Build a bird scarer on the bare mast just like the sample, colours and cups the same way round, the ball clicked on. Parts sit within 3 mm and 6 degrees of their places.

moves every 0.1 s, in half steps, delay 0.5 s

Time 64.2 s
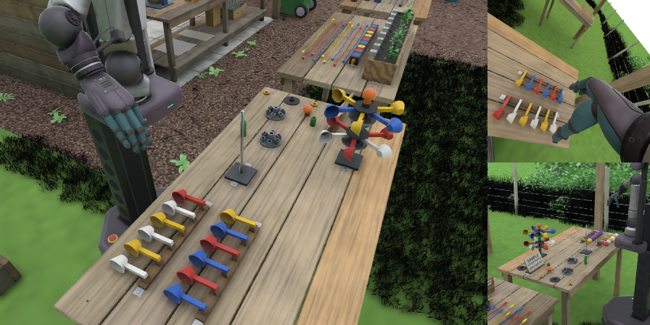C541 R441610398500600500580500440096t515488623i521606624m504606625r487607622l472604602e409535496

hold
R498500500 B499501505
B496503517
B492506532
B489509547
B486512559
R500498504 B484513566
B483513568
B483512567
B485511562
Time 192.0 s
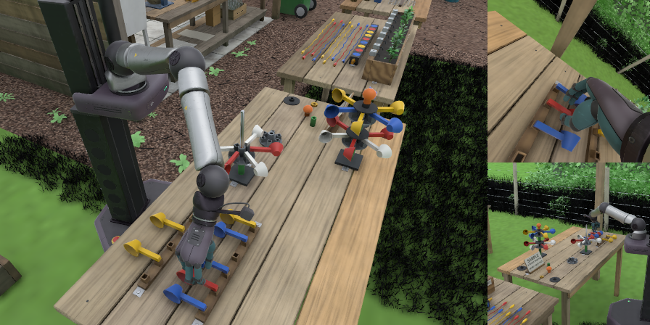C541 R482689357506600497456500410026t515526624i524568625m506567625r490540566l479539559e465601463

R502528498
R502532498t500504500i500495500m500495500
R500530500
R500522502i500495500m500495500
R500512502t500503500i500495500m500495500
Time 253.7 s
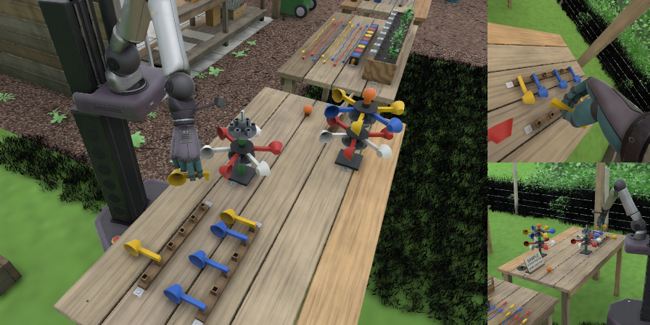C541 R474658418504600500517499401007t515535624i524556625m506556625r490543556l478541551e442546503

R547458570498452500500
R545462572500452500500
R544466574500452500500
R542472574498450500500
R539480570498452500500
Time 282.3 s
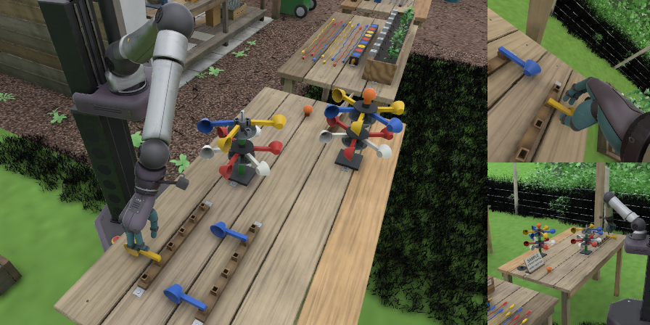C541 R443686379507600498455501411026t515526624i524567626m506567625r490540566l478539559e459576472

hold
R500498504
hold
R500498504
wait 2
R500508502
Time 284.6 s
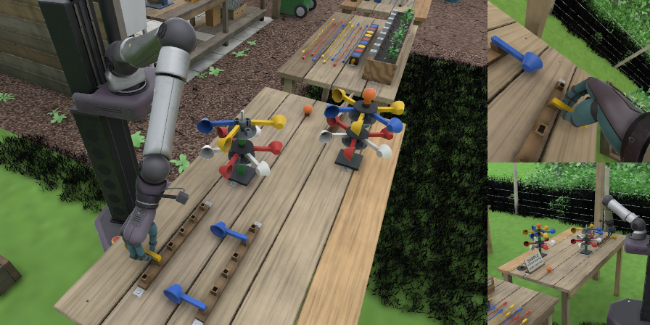C541 R442696376507600497454500411010t515534625i524560625m507558626r490540566l478539559e460584467

R518404551500506500500i499490496r500500497l500500498
R530400576500508500500
R538400592500510502500r500501497l500501498
R543404602502514502500
R545406608502514502500i498491497l500501498e516452635
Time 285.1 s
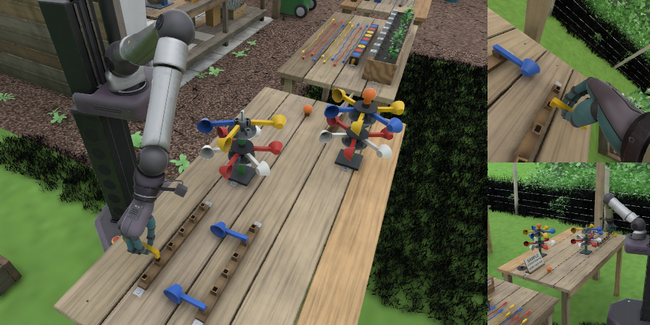C541 R442688377507600497454500411007t515535624i523558626m506557625r490540562l479540556e459579469

R545410612502516502500r499501498l500501498e505456636
R544414616502516502500e497462638
R544420618502516502500
R546422618502516502500r500502499
R548426620502516502500
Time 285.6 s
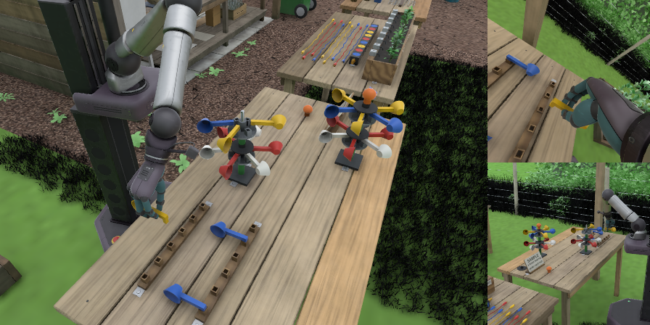C541 R449668393506600496448500415007t515535624i524557625m506557625r490541558l479541553e463567490

R548428622502518502500
R550432625502518502500
R552436625502518502500
R556440625502518502500
R560446625502520502500
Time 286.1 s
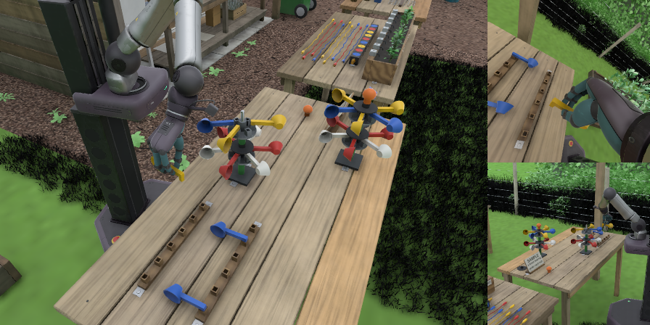C541 R459651417504600496439500421007t515535624i524557625m506557625r490542556l478542551e462559518

R564454625502520504500
R568464625502520504500
R576478626502520502500
R582492622502522502500
R587514610502522502500
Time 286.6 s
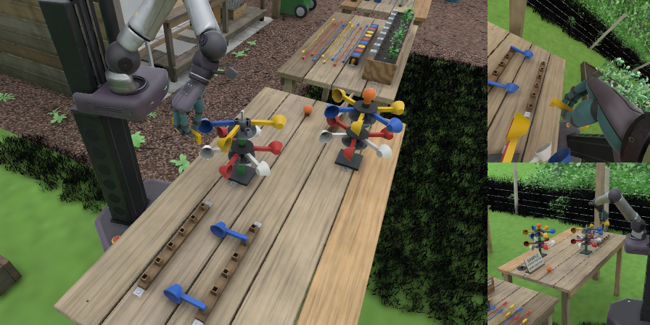C541 R470638443503600497429500429007t515535624i524557625m506557625r490543556l478542551e455557542

R585532596502520502500
R569546569502516502500
R548548544504512502500
R525536521
hold
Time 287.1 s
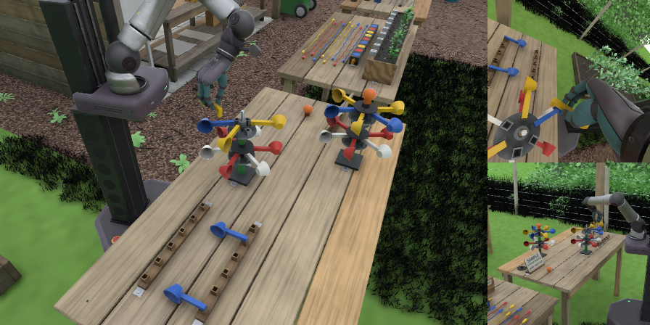C541 R485632468501600497420499440007t515535624i524557625m506557625r490543556l478542551e452561556

hold
R498500500500500498500
Rt501518494i498490496
hold
R496500498498498500500
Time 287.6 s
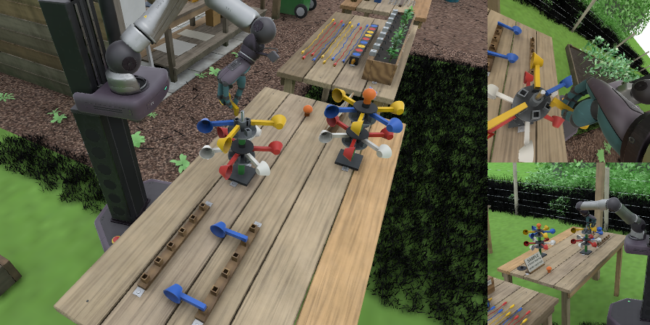C541 R496640480499600498414498448007t515535624i524557625m506557625r490543556l478542551e459570560

R494504496496492500500
R494508494496490500500
R494510496496492498500
R496514496
R496518498
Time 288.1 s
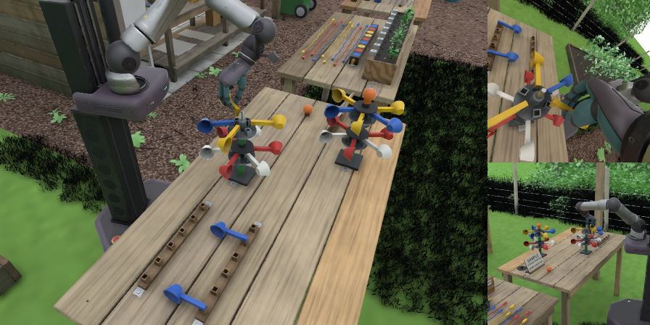C541 R497641480499600498414498449007t515535624i523557625m506557625r490543556l478542551e459570560

R498522498
R498522498
R498522498
R496518498
R496512498500498500500
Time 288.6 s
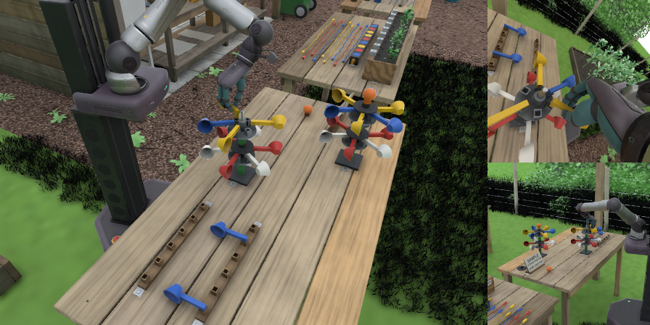C541 R496643480500600496417498445007t515535624i523557625m506557625r490543556l478542551e458571562

hold
R498502500
hold
hold
hold
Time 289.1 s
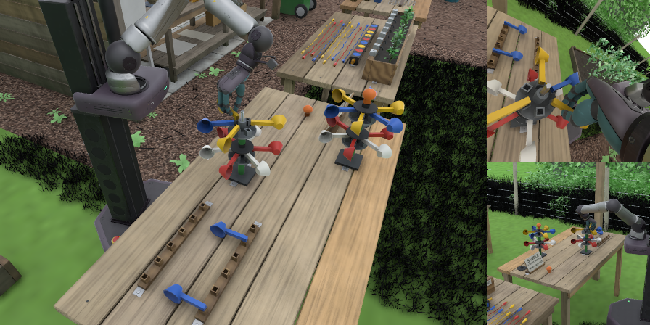C541 R496647480500600495417498445007t515535624i523557625m506557625r490543556l478542551e459572562

hold
R496500496
hold
hold
hold
R496502498t501514495i499493497m500493497
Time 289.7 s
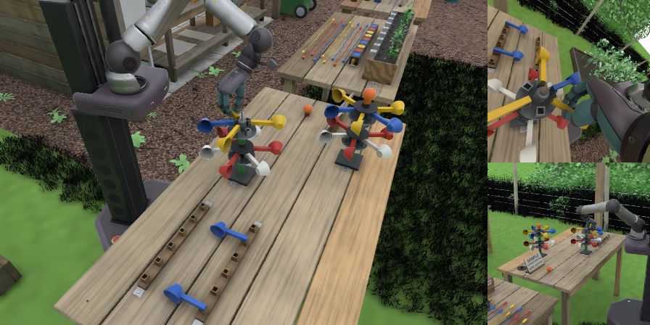C541 R496648480500600495417497444007t515535624i523557625m506557625r490543556l478542551e459573562

Rt500505499i500498499m500498499
R498504498t500499500i500501500m500501500
R498498498t500497500i500503500m500503500
R498480500t500495500i500505500m500505500
R496458498t500491500i500510500m500510500r500498504l501498502
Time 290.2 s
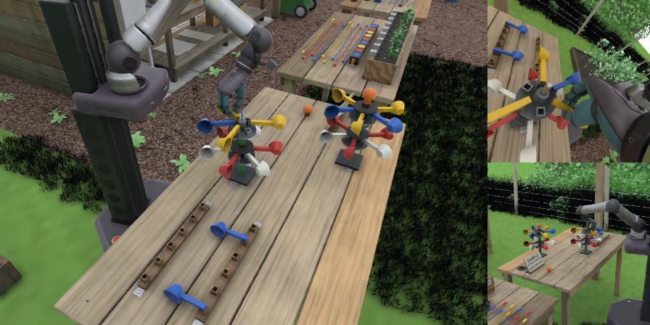C541 R496648479500600495417497444007t515535624i523557625m506557625r490543556l478542551e460573562

R494448492t501494500i500508500m500507500l501497503
R489450479r500498507l500498505
R476458449i500501500r500500504
R466466416r500500504l500500502
R457476388l501500502
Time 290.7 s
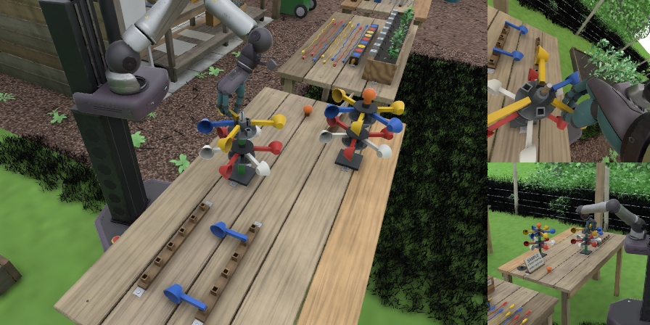C541 R496647479500600495417497444016t514531624i524561625m507561625r490543556l478542551e459572562

R452484370500498500500r500500502
R453496362r500500502
R455506358500496500500l500500502
R459516358500494500500r500499501
R463524356
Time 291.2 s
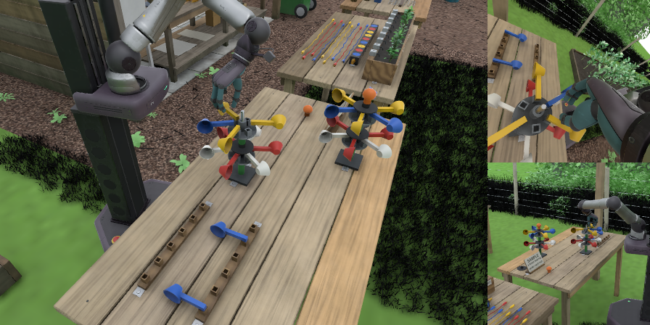C541 R493639473500600495417497444027t515526624i524568625m507567625r490541563l478539556e458568558

R465532358498492498500
R469538358498492498500
R473544361498490498500
R475550361498488498500
R479556363498488498500
